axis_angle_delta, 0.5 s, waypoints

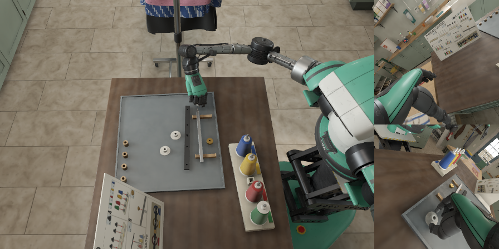R 547 -319 25, 1 1 -100, -19 98 1, 17, tips 15 24 124, 15 69 125, 6 43 74, -10 40 66, -21 39 60. L 416 503 294, 0 0 -100, -100 0 0, 96, tips 15 12 123, 21 -106 124, 4 -106 125, -13 -107 122, -28 -104 102. Base. Camera 730 469 1109, -9 -53 -84, -98 18 -1

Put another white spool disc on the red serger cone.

right position: 0.0 0.0 0.0; gripper: 0.7; thumb: 0.0 0.7 0.0; index: 0.1 -0.9 0.0; middle: 0.0 0.0 0.0; little: 0.0 0.0 0.0
left position: 0.0 0.0 0.0
